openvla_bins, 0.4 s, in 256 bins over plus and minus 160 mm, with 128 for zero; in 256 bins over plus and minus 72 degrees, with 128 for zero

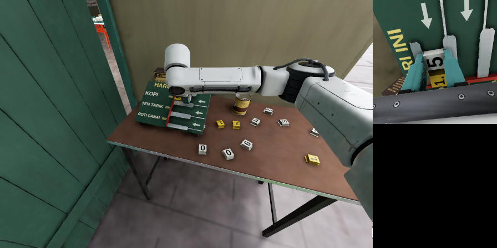R 4 -117 644, 14 30 94, -24 93 -27, 31. Base. Head -49 43. Camera 477, 0 -73 -68

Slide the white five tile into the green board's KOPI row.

119 125 130 128 128 128 130 128 128 128 128 128
